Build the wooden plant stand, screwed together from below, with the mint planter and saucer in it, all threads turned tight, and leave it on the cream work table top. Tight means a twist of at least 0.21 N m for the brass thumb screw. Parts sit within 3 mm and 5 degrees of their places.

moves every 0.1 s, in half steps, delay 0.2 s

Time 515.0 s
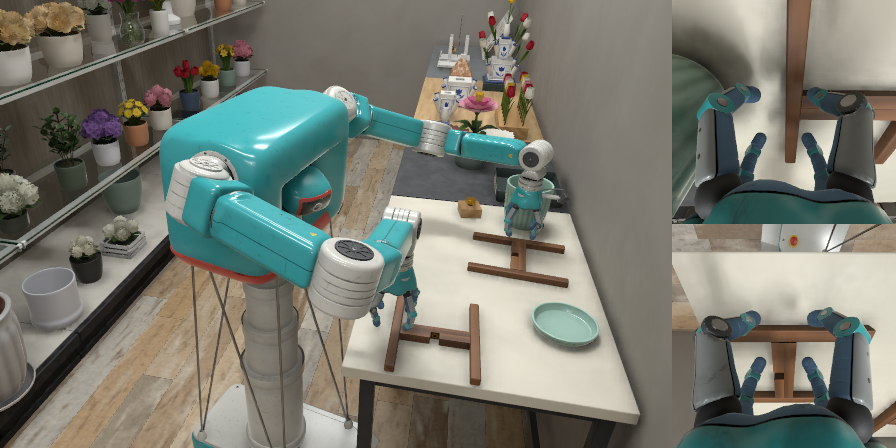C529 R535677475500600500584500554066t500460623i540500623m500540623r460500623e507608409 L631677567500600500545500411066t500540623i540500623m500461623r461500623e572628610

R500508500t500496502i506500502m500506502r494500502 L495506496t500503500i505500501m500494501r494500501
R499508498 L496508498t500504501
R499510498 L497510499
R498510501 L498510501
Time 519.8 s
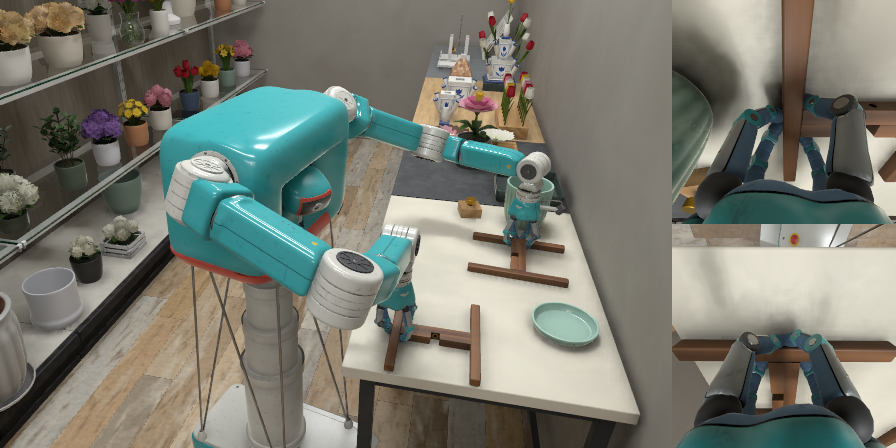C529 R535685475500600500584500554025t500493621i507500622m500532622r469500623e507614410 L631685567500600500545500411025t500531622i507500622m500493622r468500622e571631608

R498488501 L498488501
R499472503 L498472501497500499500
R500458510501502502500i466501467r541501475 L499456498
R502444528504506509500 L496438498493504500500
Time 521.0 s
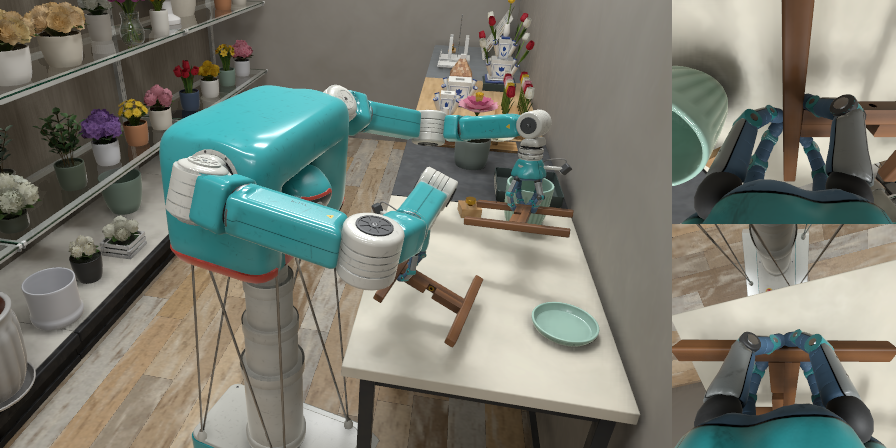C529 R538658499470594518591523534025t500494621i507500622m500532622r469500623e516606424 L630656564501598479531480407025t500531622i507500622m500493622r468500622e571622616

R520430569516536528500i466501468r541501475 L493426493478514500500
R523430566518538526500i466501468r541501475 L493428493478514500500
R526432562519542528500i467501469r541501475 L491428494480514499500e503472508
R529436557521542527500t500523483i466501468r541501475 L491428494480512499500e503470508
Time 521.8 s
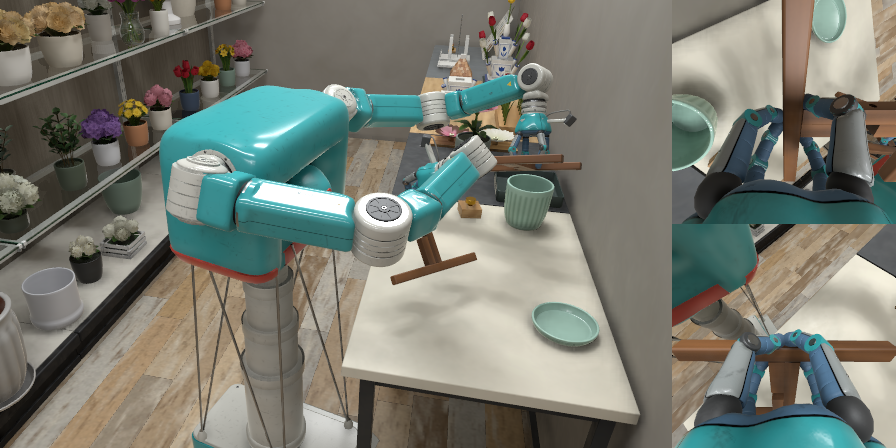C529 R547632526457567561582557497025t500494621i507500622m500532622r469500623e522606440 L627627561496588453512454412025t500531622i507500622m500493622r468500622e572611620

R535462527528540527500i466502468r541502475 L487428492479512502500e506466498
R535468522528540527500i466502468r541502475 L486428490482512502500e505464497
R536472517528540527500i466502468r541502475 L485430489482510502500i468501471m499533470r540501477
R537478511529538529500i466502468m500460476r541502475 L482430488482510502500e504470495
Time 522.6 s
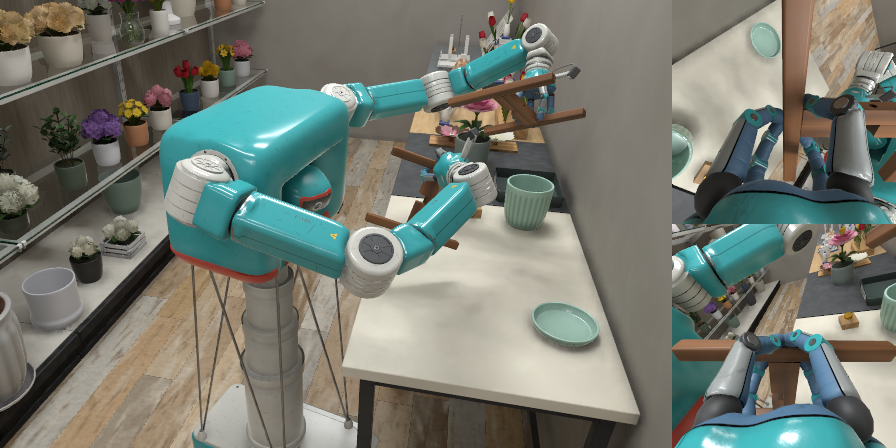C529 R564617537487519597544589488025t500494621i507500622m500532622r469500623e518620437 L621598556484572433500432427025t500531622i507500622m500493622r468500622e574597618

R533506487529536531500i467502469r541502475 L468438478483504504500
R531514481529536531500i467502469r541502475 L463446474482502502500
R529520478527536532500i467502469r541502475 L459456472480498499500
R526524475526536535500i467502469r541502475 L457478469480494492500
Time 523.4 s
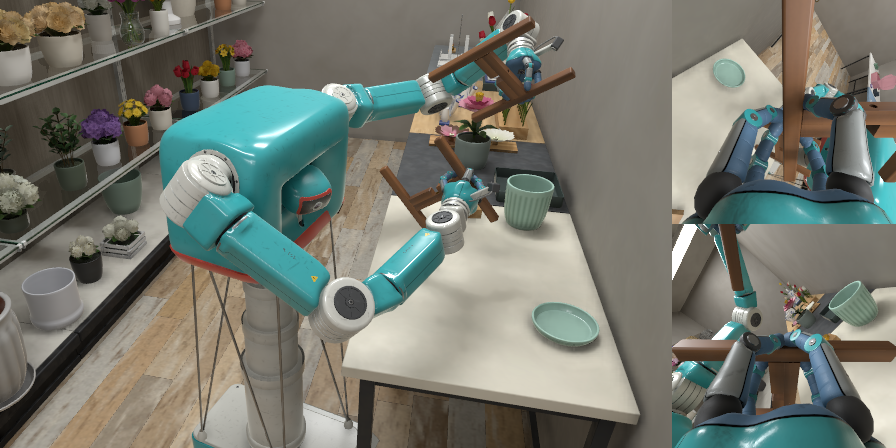C529 R581623529543484589494598520025t500493621i507500622m500532622r469500623e506641432 L606580543488551415494414449025t500531622i507500622m500493622r468500622e571600622

R515554454523538533500i467502469r541503475 L483544482482490466500i468501471m499532470r540501476e466564533
R511558452521538534500t500522483i467502469r541503475 L487546485483490468500e466568525
R509562450521540534500i467503469r541503475 L489548488483490468500i468501472m499532471r540501477
R505566451521542531500i467503469r541503475 L490548490483492468500i468501472m499532470r540501476
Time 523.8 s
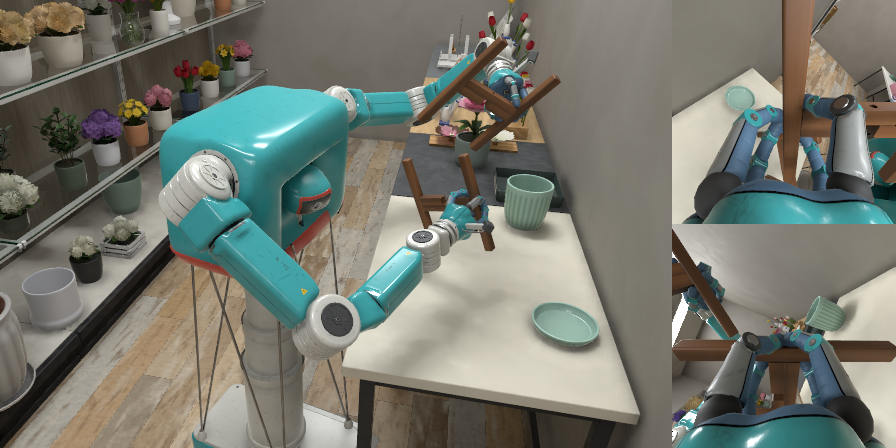C529 R585635519570485570479589540025t500493621i507500622m500532622r469500623e500647428 L602589539507539408478411460025t500531622i507500622m500493622r468500622e564612632

R501566451520540530500i467503469m501460476r541503474 L492548488485492467500
R499558460517534525500i467503469m501460476r541503474 L495548489485492467500
R499546470512528518500i467503469m501460476r541503474 L496546491484492465500
R499526481508516512500i467503469m501460476r541503475 L494548492485492467500
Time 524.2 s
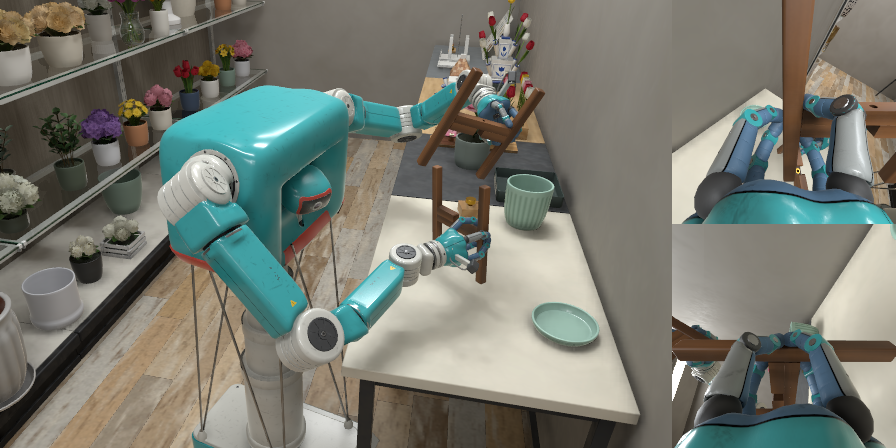C529 R587648509588494547474578558025t500493621i507500622m500532622r469500623e493654428 L602599537520526406461414468025t500531622i507500622m500493622r469500622e556626635

R499508491503506505500i467503469m501460476r541503474 L494548492486492469500
R501498497503502501500i467503469m501460476r541503474 L497552492488494472500i468501472m499532470r540501476
Ri467503469m501460476r541503474 L498554494490496478500i468501472m499532470r540501476
Ri467503469m501460476r541503474 L498556497494498487500i469501472m499532470r540501476
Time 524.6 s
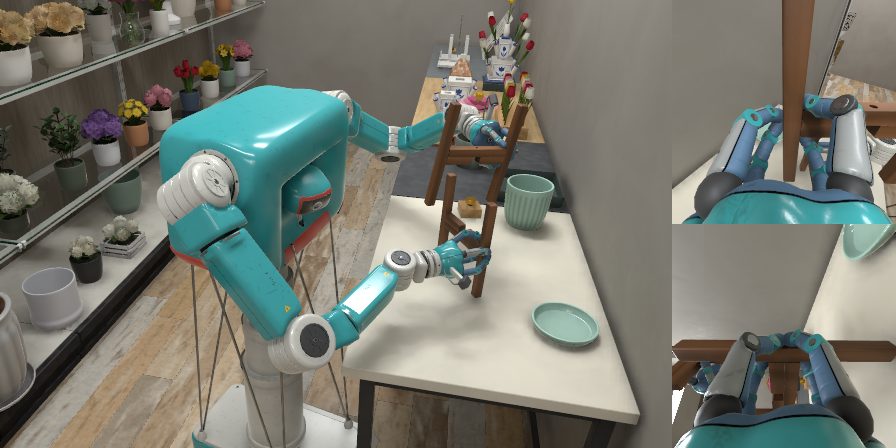C529 R587655504594500535475571566025t500493621i507500622m500532622r469500623e489658431 L601611534532507405440424474025t500531622i507500622m500493622r469500622e547642634

Ri467503469m501460476r541503474 L497560499497498495500t500471485i469501472m499532471r540501476
Ri467503469m501460476r541503474 L498562501i469501472m499532471r540501476
Ri467503469m501460476r541503474 L498562501i469501472m499532471r540501476
Ri467503469r541503474 L497562499i469501472m499532471r540501476
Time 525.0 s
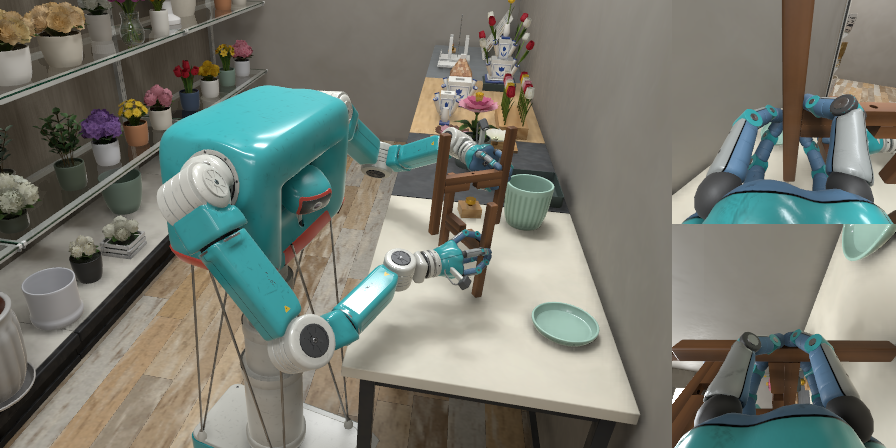C529 R588655504594500534476571566025t500493621i507500622m500532622r469500623e489659431 L601624534534500406434429476025t500531622i507500622m500493622r469500622e538653631

R497496499i467503469r541503474 L497560499i469501473m499532471r540501476
Ri467503469r541503474 L498550501i469501473m499532471r540501476
Ri467503469r541503474 L498540501i469501473m499532471r540501476
Ri467503469m501460475r541503474 L498524501i469501473m499532471r540501476
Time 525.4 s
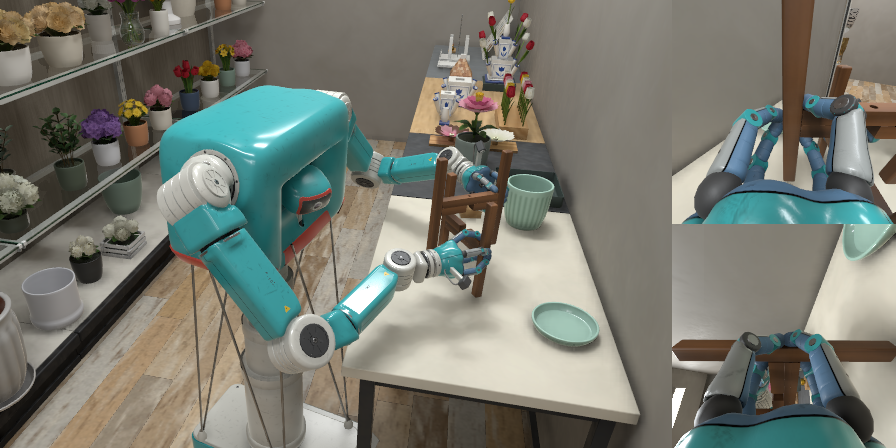C529 R587655504594500535476571566025t500493621i507500622m500532622r469500623e489659431 L601637534534500406434429476025t500531622i507500622m500493622r469500622e531660628

Ri467503469m501460475r541503474 L498510501i469501473m499532471r540501476
Ri467503470m501460476r541503474 Li469501473m499532471r540501476
Ri468503471m501460476r541503474 Li469501473m499532471r540501476
Ri467503470m501460476r541503474 Li469501473m499532471r540501476
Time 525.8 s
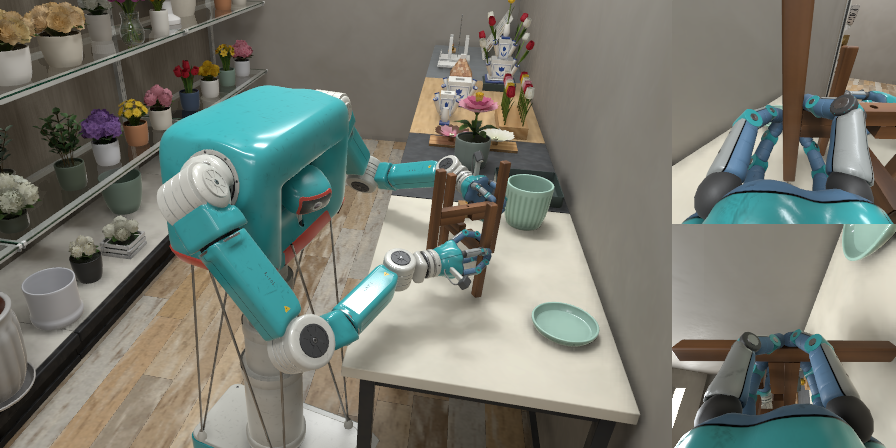C529 R587655504594500535476571566025t500493621i507500622m500532622r469500623e489659431 L601642534534500406434429476025t500531622i507500622m500493622r469500622e528662626

Ri467503470m501460476r541503474 Li469501473m499532471r540501476
Ri467503470m501460476r541503474 Li469501473m499532471r540501476
R498498501i467503470m501460476r541503474 L499498498500500500500i469501473m499532471r540501476
R498502501i467503470m501460476r541503474 L498500497i469501473m499532471r540501476
R498506501t500522484i467503471m501460477r541503474 L498504497500498500500i469501473m499532471r540501476
R498506501i467503471m501460477r541503474 L496506498i469501473m499532471r540501476
R498508501i467503470m501460476r541503474 L496506498499498498500i469501473m499532471r540501475
R498508501i467503470m501460476r541504474 L496506498i469501473m499532471r540501475
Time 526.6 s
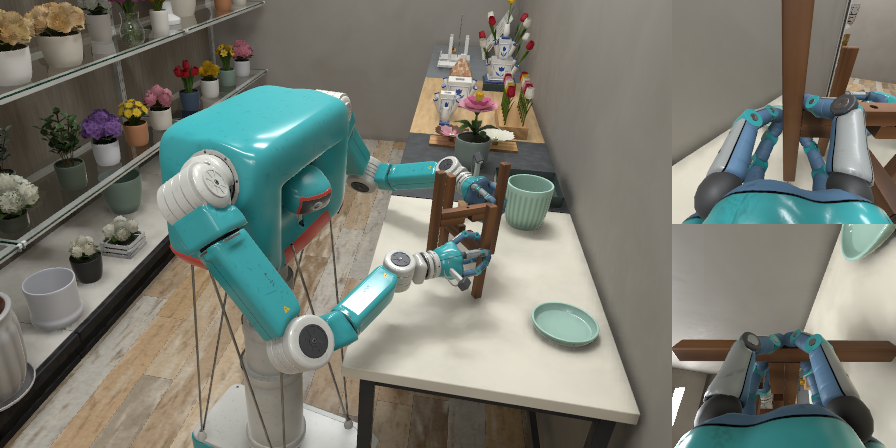C529 R587656504594500534476571566025t500493621i507500622m500532622r469500623e489659431 L601643533534500406434429476025t500531622i507500622m500493622r469500622e527663626

R500508500i467503470m501460476r541504474 L497508499i469501473m499532471r540501475
R498496501i468503471m501460476r541504474 L498496501i469501473m499532471r540501475
Ri468503472m501460477r541504474 L500492500i469501474m499532472r540501476
R500496500i468503471m501460476r541504474 Li469501474m499532472r540501476
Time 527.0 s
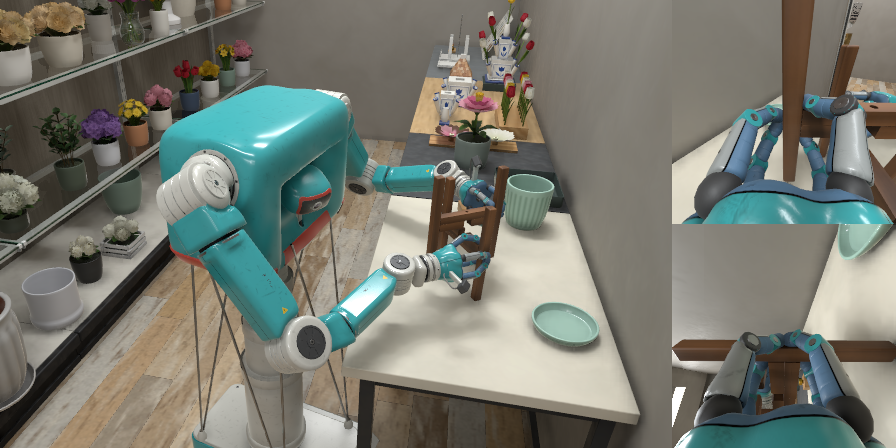C529 R587658504594499535476571566025t500493621i507500622m500532622r469500623e488660432 L601645533536499407433430475025t500531622i507500622m500493622r469500622e526664625

Ri467503470m501460476r541504474 Li469501473m499532471r540501475
Ri467503470m501460476r541504474 Li469501473m499532471r540501475
Ri467503470m501460476r541504474 Li469501473m498532471r540501475
Ri467503471m501460477r541504474 Li469501474m498532472r540501476
Ri467503471m501460477r541504474 L498498501i469501474m498532472r540501476
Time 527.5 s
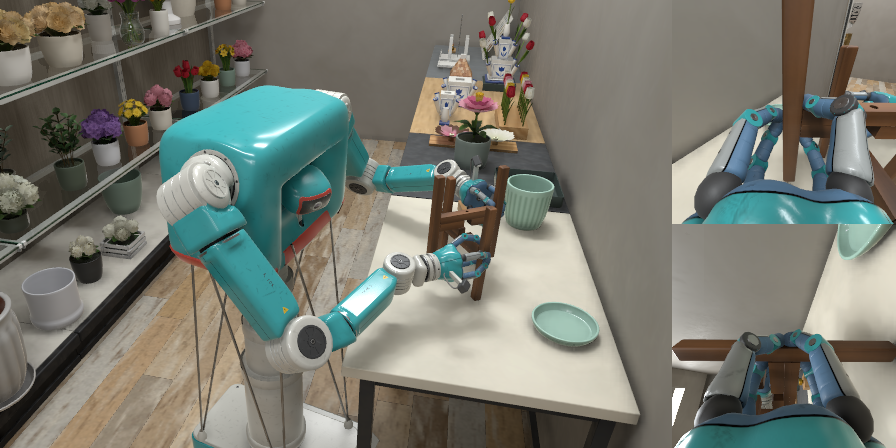C529 R588658504594500535476571566025t500493621i507500622m500532622r469500623e488660432 L601644533535499407433430475025t500531622i507500622m500493622r469500622e526664625

Ri467503471m501460477r541504474 L498500501499498503500i469501474m498532472r540501476
Ri467504470m501460476r541504474 L498504501i469501473m498532471r540501475
Ri467504471m501460476r541504474 L498506501i469501473m498532471r540501475
Ri467504471m501460476r541504474 L499508503i469501474m498532472r540502476
Ri467504471m501460476r541504474 L499508503499500503500i469501474m498532472r540502476
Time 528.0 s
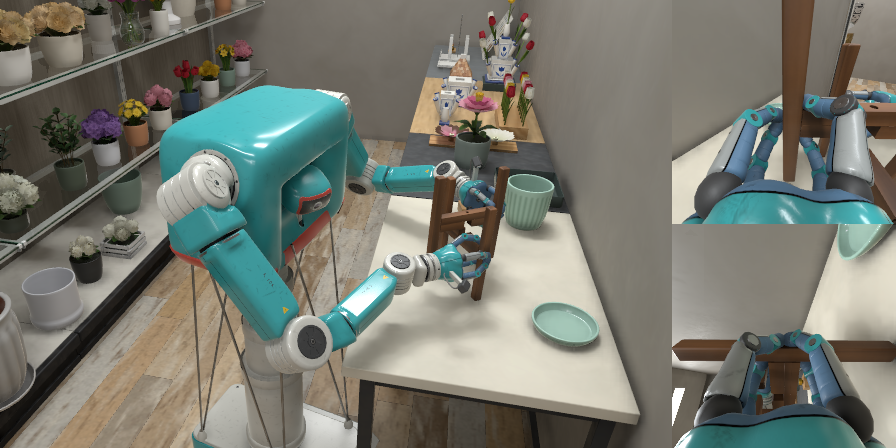C529 R588658504594500535476571566025t500493621i507500623m500532622r469500623e488660432 L601645533536500407434429475025t500531622i507500622m500493622r469500622e526664625

Ri467504471m501460476r541504474 L498508501i469501474m498532472r540502476
Ri467504471m501460476r541504474 L497508499i469501474m498532472r540502476
Rt500521484i467504471m501460476r541504474 L497508499i469501474m498532472r540502476
Ri467504471m501460476r541504474 L498508501i469501474m498532472r540502476
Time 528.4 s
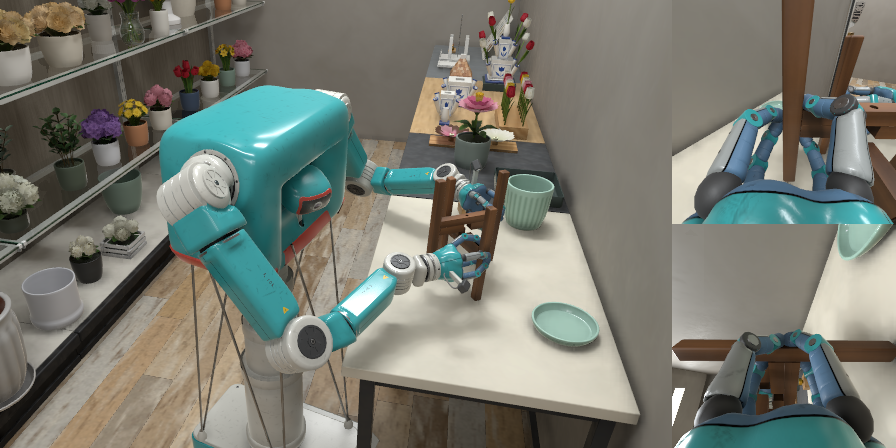C529 R588658504594500535476571566025t500493621i507500623m500532622r469500623e488660432 L601648533536500407435428475025t500531622i507500622m500493622r469500622e525665625

Ri467504471m501460476r541504474 L498508501i469501474m498532472r540502476
Ri467504471m501460476r541504474 L498508501i469502474m498532472r540502475
Ri467504471m501460476r541504474 L498508501i469502474m498532472r540502475
Ri468504471m501460476r541504474 L498508501i469502474m498532472r540502476
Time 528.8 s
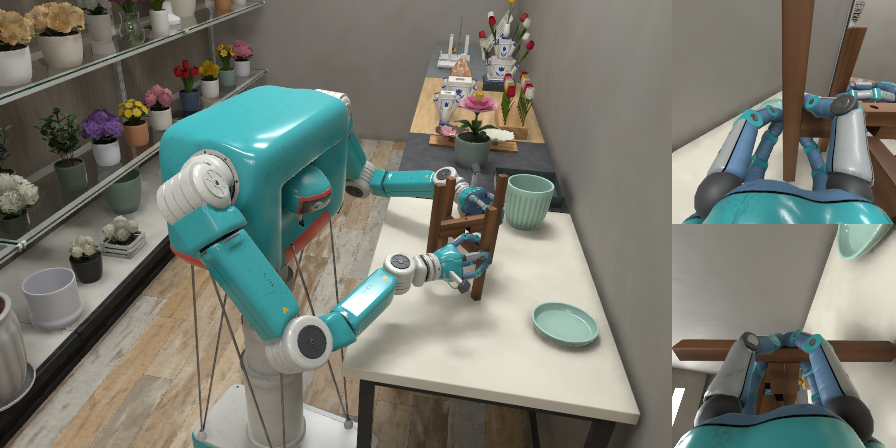C529 R588657504594500535476571566025t500493621i507500623m500532622r469500623e488660432 L601650533536500407435428475025t500531622i507500622m500493622r469500622e524666624

Ri468504471m501460476r541504474 L498508501i469502474m498532472r540502476
Ri468504471m501460476r541504473 L499508498i469502474m498532472r540502475
Ri468504471m501460476r541504473 L500508500i469502474m498532472r540502475
Ri468504471m501460476r541504473 L498508501i469502474m498532472r540502475
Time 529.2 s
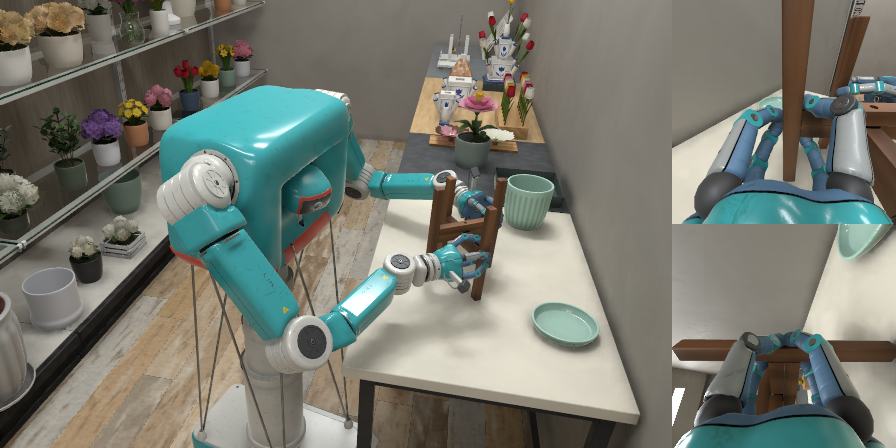C529 R588658504594500535476571566025t500493621i507500622m500532622r469500623e488660432 L601652533536500407435428475025t500531622i507500622m500493622r469500622e522667623

Ri468504471m501460476r541504474 L498508501i469502474m498532472r540502475
Ri468504471m501460476r541504473 L498506501i469502474m498532472r540502475
Ri468504471m501460476r541504473 L498506501i469502474m498532472r540502475
Ri468504471m501460476r541504473 L498508501i469502474m498532472r540502475
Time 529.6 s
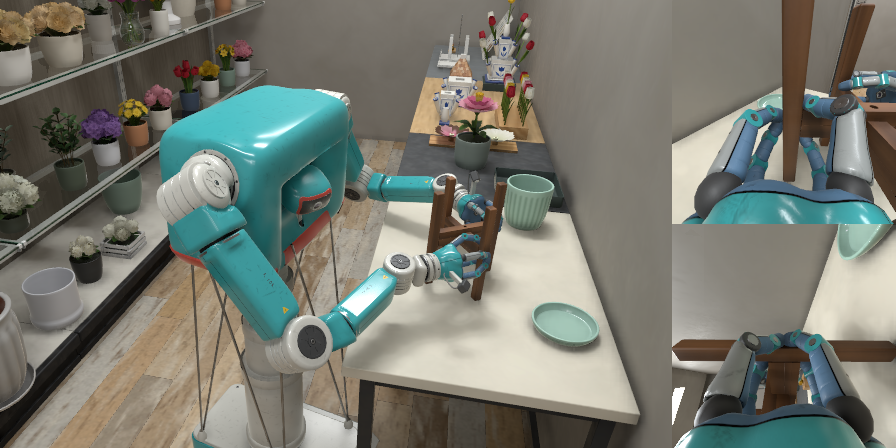C529 R588658504594500535476571566025t500493621i507500622m500532622r469500622e488660432 L601655533536500407435428475025t500531622i507500622m500493622r469500622e521667622

Ri468504471m501460476r541504473 L498508501i469502474m498532472r540502475
Ri468504471m501460476r541504473 L498508501i469502474m498532472r540502475
Ri468504471m501460476r541504473 L498506501i469502474m498531472r540502475
Ri468504471m501460476r541504473 L498508501i469502474m498531472r540502475
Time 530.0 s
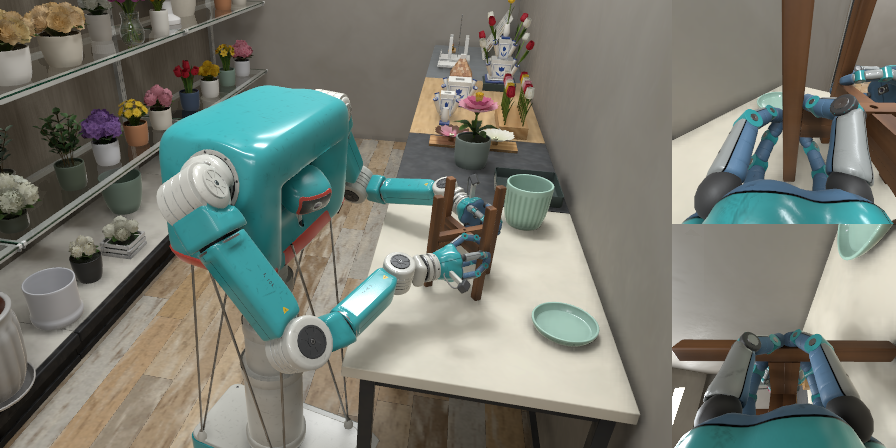C529 R588658504594500535476571566025t500493621i507500623m500532622r469500622e488660432 L601657533536500407435428475025t500531622i507500622m500493622r469500622e521668621

Ri468504472m501460476r541504474 L500498500i469502474m498531472r540502475
Ri468504472m501460476r541504474 Li469502474m498531472r540502475
Ri468504471m501460476r541504473 Li470502474m498531472r540502475
Ri468504471m502460476r541504473 Li470502474m498531472r540502475
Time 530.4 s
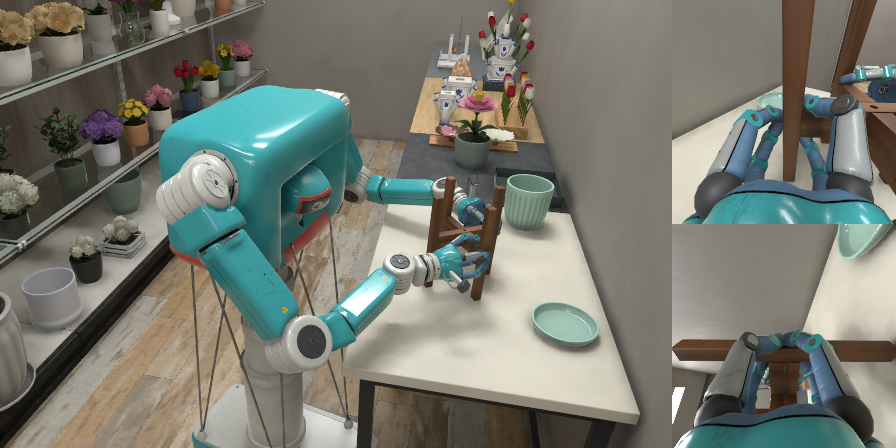C529 R587657504594500534476571566025t500493621i507500623m500532622r469500622e488660432 L601657533536499407435428475025t500531622i507500622m500493622r469500622e520668621

Ri468504472m502460476r541504474 Li470502474m498531472r540502475
Ri468504472m502460476r541504474 Li470502474m498531472r540502475
Rt501521485i468504472m502460476r541504474 L498498501500500500500t500475488i473502479m498528478r535502480
Rt501521485i468504472m502460476r541504474 Lt500489496i487501492m499513492r517501494
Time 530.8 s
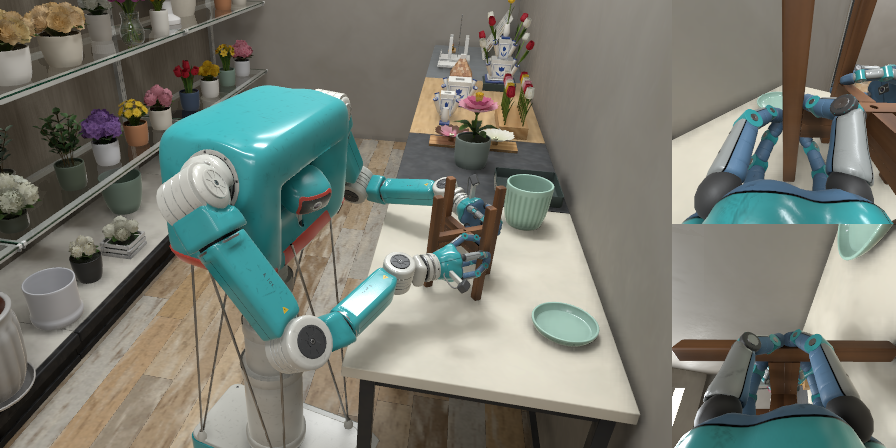C529 R588657504594500534476571566025t500493621i507500623m500532622r469500622e488660432 L601657533536500407435428475025t500531622i507500622m500493622r469500622e521668621

Rt501521485i468504472m502460476r541504474 Lt500501500i501500500m500499500r500500501
Rt501521485i468504472m502460476r541504474 Lt500502500i502500500m500498500r499500500
Rt501521485i468504472m502460476r541504474 Lt500502500i503500500m500497500r498500500
Rt501521485i468504472m502460476r541504474 Lt500503500i503500500m500497500r497500500
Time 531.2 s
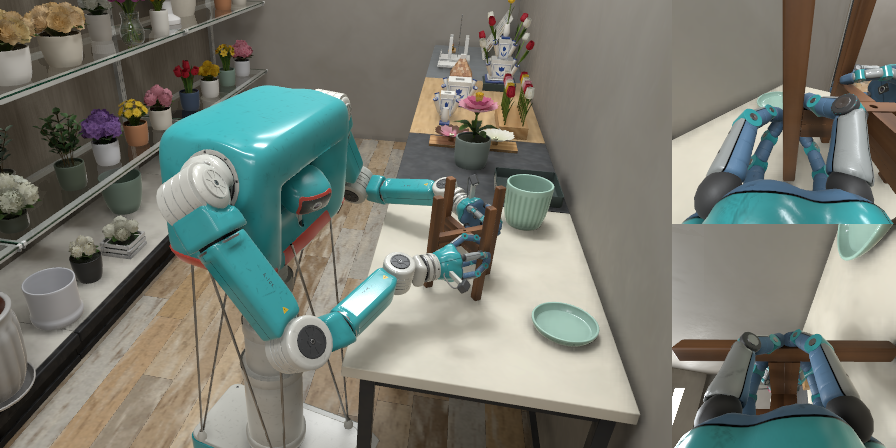C529 R588658504594500534476571566025t500493621i507500623m500532622r469500622e488660432 L601657533536500407435428475029t500533622i509500623m500491622r467500623e520668621

Rt501521485i468504472m502460476r541504474 Lt500511500i518500500m500482500r489500500
Rt501521485i468504472m502460476r541504474 Lt500521500i535500500m500463499r479500500
Rt501521485i468504472m502460476r541504474 Lt500514500i531500500m500468500r485500500
Rt501521485i468504472m502460476r541504474 Lt500504500i520500500m500480500r495500500
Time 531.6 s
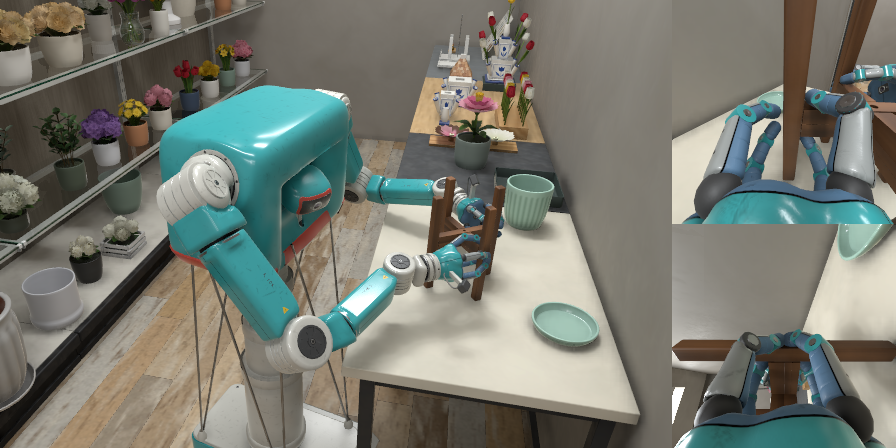C529 R588658504594500535476571566025t500493621i507500623m500532622r469500622e488660432 L601658533536500407435428475047t500541622i519500623m500481623r460500623e520668621

Ri468504472m502460475r541504473 Lt500496501m500493500r503500500
Rt501521485i468504472m502460476r541505474 L498496501t500494501r506500500
Rt501521485i468504472m502460476r541505474 L496496505t500495500
Rt501521485i468504472m502460476r541505474 L491498518t500497500
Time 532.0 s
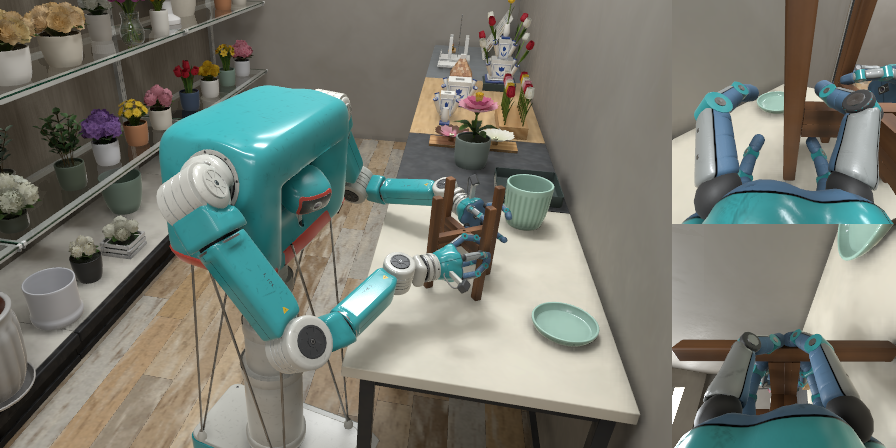C529 R588658504594500535476571566025t500493621i507500623m500532622r469500622e488660432 L601657533536500407435428475080t500549623i544500623m500456623r451500623e520668621

Rt501521485i468504472m502460476r541505474 L485498535
Rt501521485i468504472m502460476r541505474 L485500549507498503500
Rt501521485i468504472m502460475r541505473 L487502555513496505500
Rt501521485i468504472m502460476r540505474 L496506558526490514500
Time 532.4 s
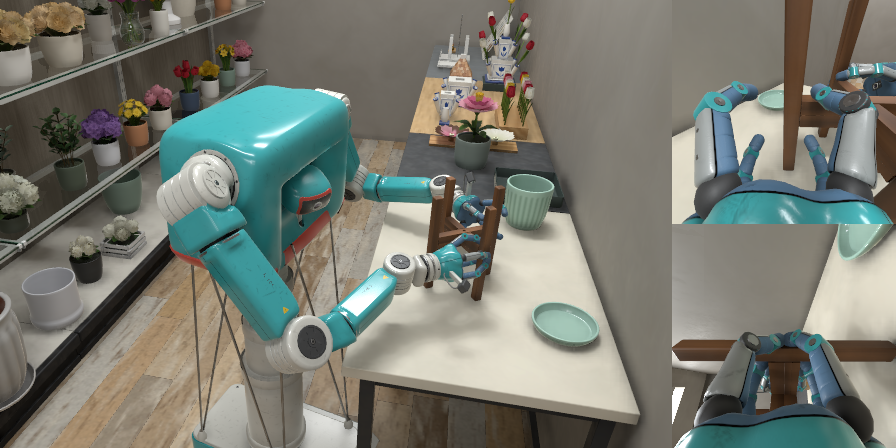C529 R588658504594500535476571566025t500493621i507500623m500532622r469500622e488660432 L599658538537500407435428474076t500545623i544500623m500456623r455500623e518668623

Rt501521485i468505472m502460475r540505473 L507512556538484520500
Rt501521485i468505472m502460475r540505473 L512514553546480524500e531414578
Rt501521485i468505473m502460476r540505474 L512514553547476526500e530430552
Rt501521485i468505473m502460476r540505474 L513512554545472527500e529450531
